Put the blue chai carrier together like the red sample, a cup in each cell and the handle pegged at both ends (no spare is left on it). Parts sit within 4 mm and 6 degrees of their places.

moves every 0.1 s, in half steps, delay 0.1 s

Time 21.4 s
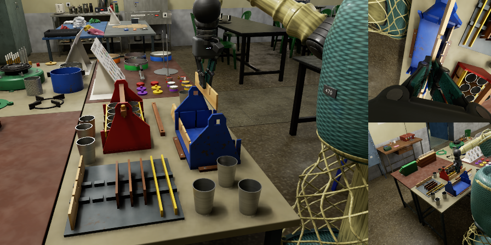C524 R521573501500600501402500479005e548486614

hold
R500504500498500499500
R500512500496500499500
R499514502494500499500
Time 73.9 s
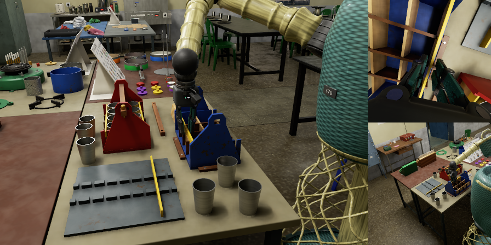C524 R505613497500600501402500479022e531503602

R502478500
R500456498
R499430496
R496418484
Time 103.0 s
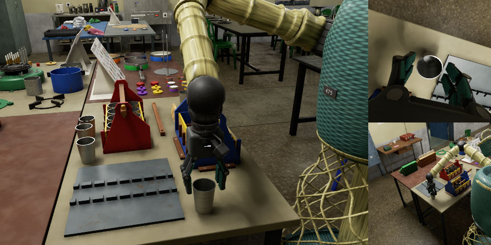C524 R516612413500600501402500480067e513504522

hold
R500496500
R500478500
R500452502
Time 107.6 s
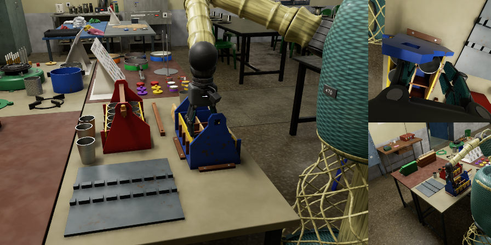C524 R517601474500600501402500479061e523500586

R422412500e513482509
R399432498
R382454498
R376470497
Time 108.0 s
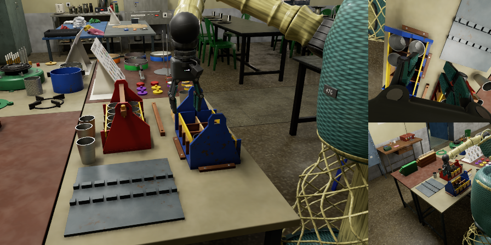C524 R501582474500600501402500478061e526495588

R374482499
R372492498
R372498498
R372502498
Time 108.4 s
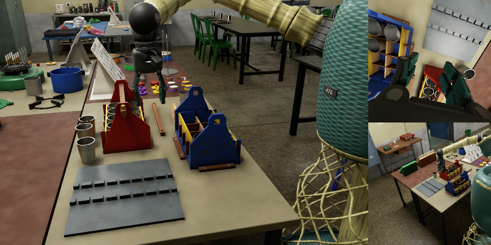C524 R474577474501600501402501478061e522497581

R372504498
R372506498
R372510498
R381530500
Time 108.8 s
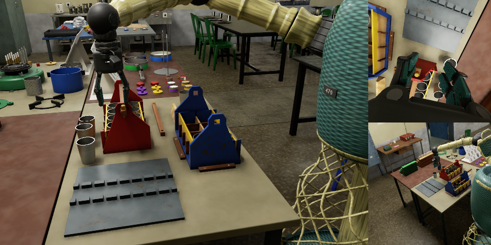C524 R445577474501600501402501478061e516503569

R393558499
R424584500
R463602499
R490594500
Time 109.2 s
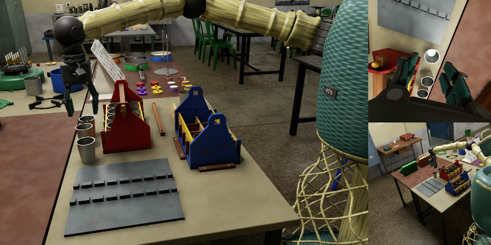C524 R423588474502600501402502479061e510514555

R500570502
R502540500
R501516498
hold
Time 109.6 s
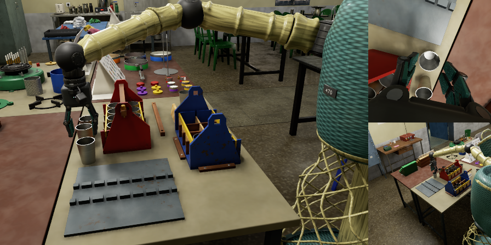C524 R422604474500600501402501479061e508522554

hold
hold
hold
R500508500500502500511
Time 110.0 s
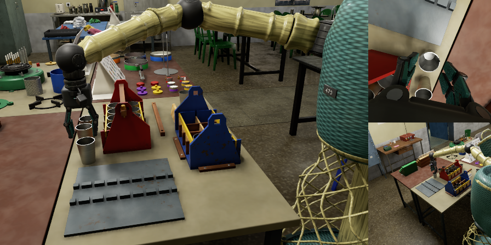C524 R422604474500600501402500478061e508522554

R502518501
R502526501
R502528500500502500500
R502524500
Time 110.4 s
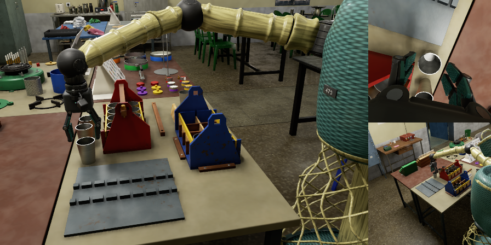C524 R422609474500600501402500480072e508524554

R500520500
R500512500
hold
hold
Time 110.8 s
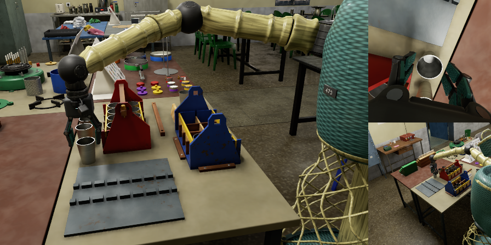C524 R422612474500600501402500480072e507526553

hold
R502498500500500500477
hold
R500500500
hold
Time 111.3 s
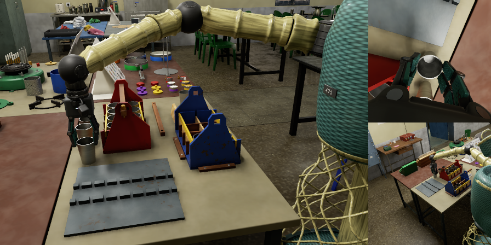C524 R422612474500600501402500480054e507526554

hold
R501500498500500500494
R501488498
R500466500
R502434501
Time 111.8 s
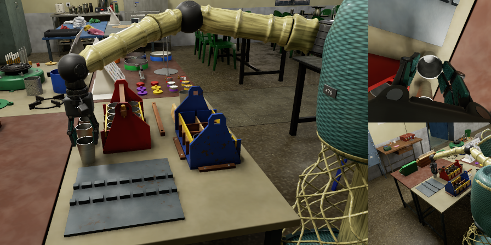C524 R422610474500600501402500480054e507525553

R508400500
R516380500
R526376504
R541382507
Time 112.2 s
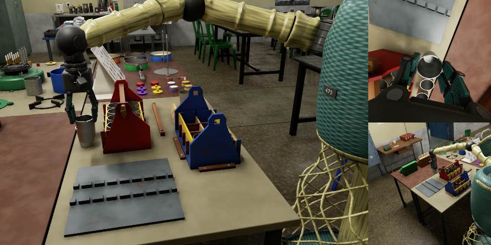C524 R424588474500600501402500480054e510515556

R556388509
R573400513
R593414517
R605432518
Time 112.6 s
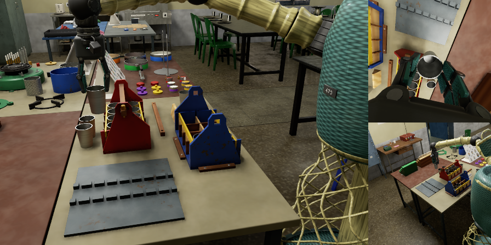C524 R438565477499600501402499480054e516501566

R614450522
R621470522501498496500
R624486521
R624498521
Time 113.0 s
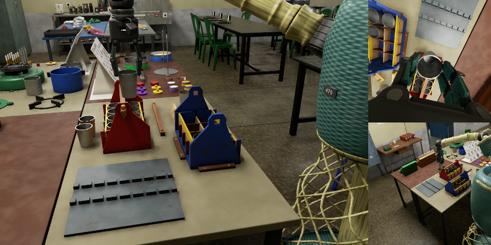C524 R464556482499600501402499479054e525491582

R627508523
R625520523
R621532522e528510557
R614550520
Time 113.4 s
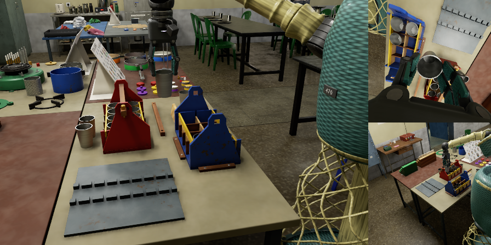C524 R491559487499600502402499479054e534488596

R603570518
R584590515
R558608511
R534616504
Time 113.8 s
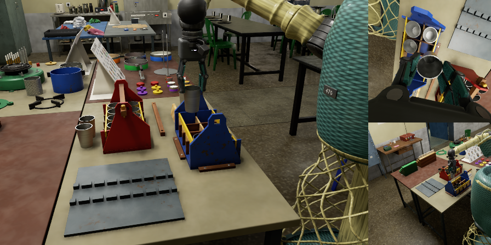C524 R511576491500600502402500479054e537492605

R515612501e472548494
R504592501
R502564501
R502536500
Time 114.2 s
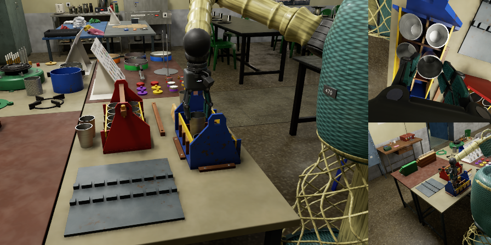C524 R514598491501600502402501479054e532502603

hold
hold
hold
hold
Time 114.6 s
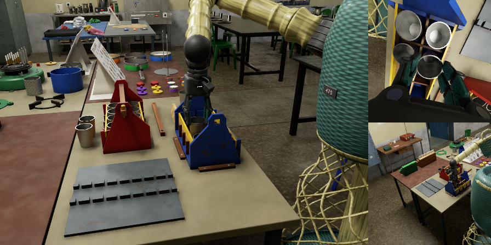C524 R514601491500600502402501479054e531504603

R500516498
R500532498
R500534498
R502524500
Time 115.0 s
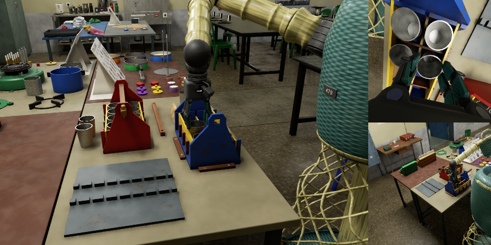C524 R514606491501600502402501479054e530505602

R502514500
R500506500
hold
hold
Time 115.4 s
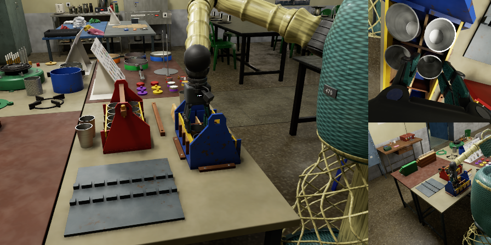C524 R514608491500600502402501479054e529507601

hold
R502500500500500500510
R501500498500500500505
hold
R500500500
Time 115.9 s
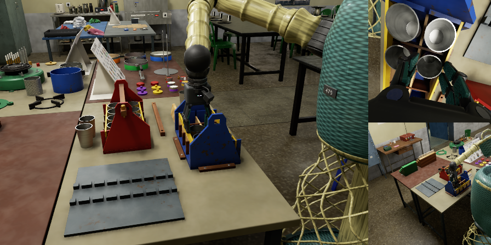C524 R514608491500600501402501479059e528507601

R500490500
R500470500
R494440499
R482414500e520474516
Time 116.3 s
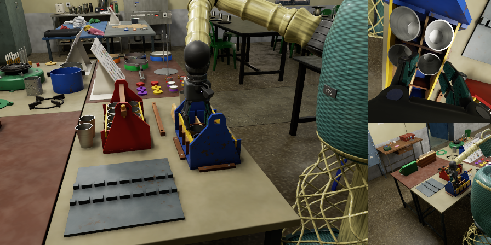C524 R514604491500600501402501479059e529505602

R458408504e520474514
R428416507e514476507
R405432508
R391452510
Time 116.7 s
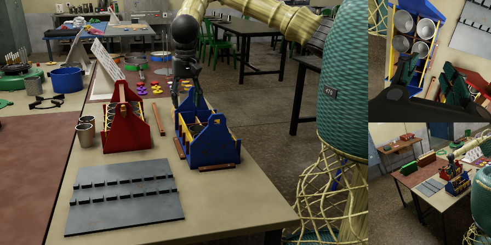C524 R502585492500600501402501479059e534499605

R383466512
R382478512500500502500
R380488513
R380494513
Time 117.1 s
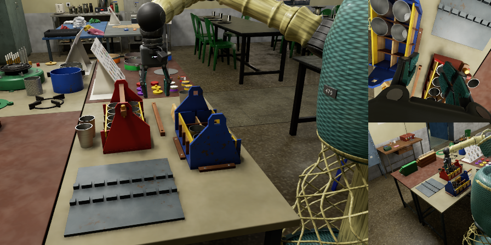C524 R476578495501600501402501479059e531499601

R379498511
R379502511
R377502511
R378502513
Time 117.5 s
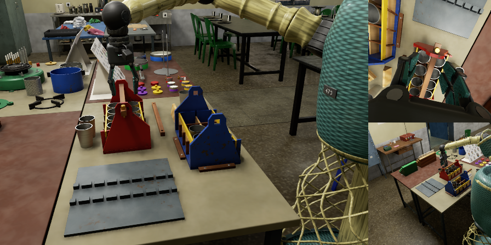C524 R450577498501600501402502479059e525502592

R380506513
R379514511
R389534510
R405564508
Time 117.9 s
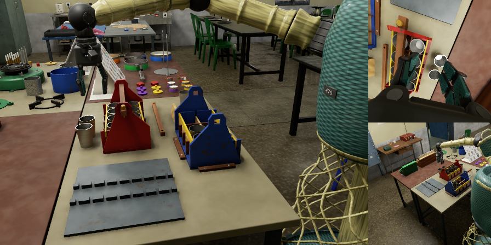C524 R423579501502600501402502479059e517508577

R434586508
R470598503
R494586499
R502562500
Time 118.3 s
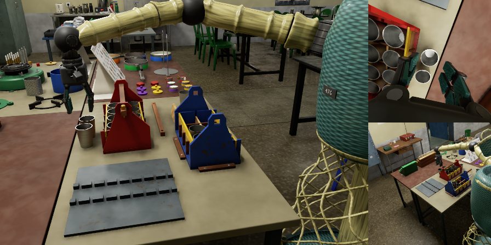C524 R411597502501600501402502479059e511520567

R502536500
R502516500
hold
hold
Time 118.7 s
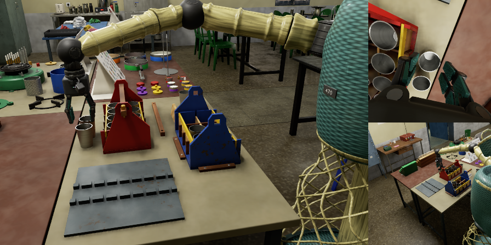C524 R411604502500600501402501479059e510524567

R500508498500500500513
R501516498
R502524500
R502526500500502502500
R502526500
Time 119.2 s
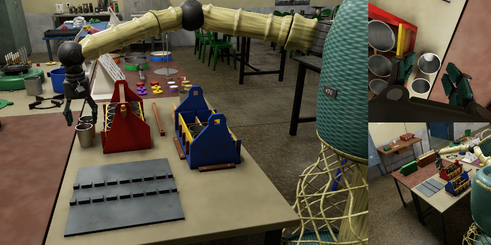C524 R412608502500600501402501479072e510525567

R502520500
R500512500
hold
hold
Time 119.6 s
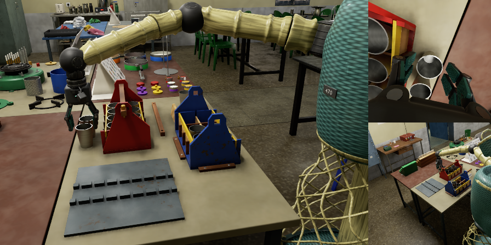C524 R412612502500600501402500480072e510527567

hold
hold
R502498500500500500477
hold
hold
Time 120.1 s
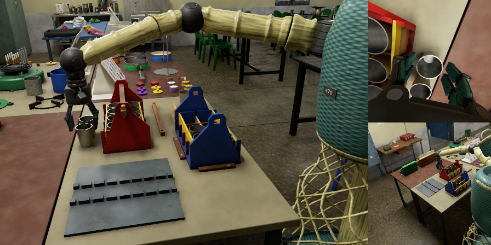C524 R412612502500600501402500480064e510527567

hold
R500498498
R500478498500500500494
R502454500
R508420500
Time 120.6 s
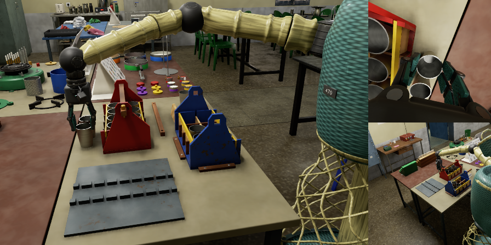C524 R412610502500600501402500480054e510526567

R514394499
R527382500
R542384502
R561394504
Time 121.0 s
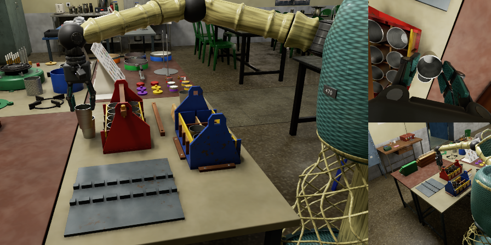C524 R415590502499600501402499480054e513516571

R577406504
R594422504
R608438505
R617458507499498496500
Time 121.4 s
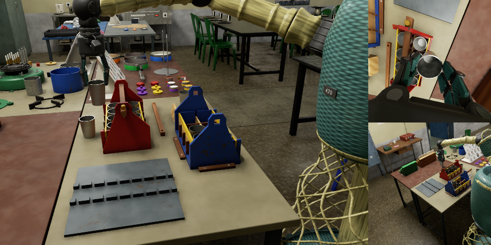C524 R431569503498600501402499480054e521502583

R621472506
R623484505e543488568
R625494507e540494564
R625504507e539498560
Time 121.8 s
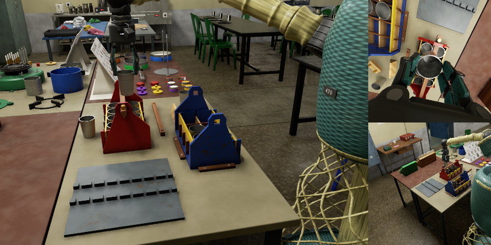C524 R457562505498600501402499479054e532496599

R625508507
R623518505
R621528506
R614544505
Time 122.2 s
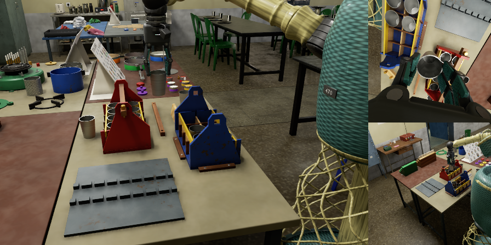C524 R484564506499600501402499479054e541496612

R606562505
R585584504
R558602502e490542511
R531608501
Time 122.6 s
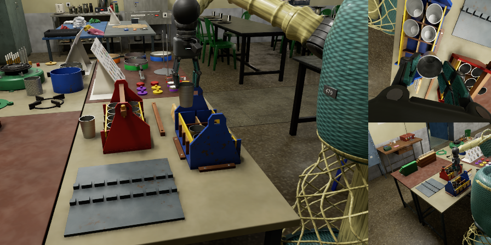C524 R507577507499600501402499479054e545499619

R510600500
R504574501
R502548500
R502522500
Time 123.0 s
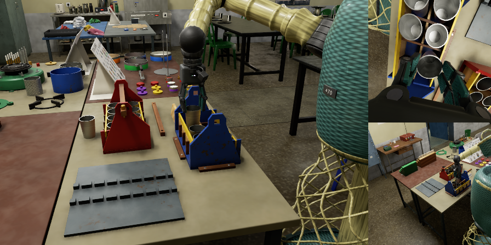C524 R511598508500600501402500479054e541507619

hold
hold
R500516498
R500534498
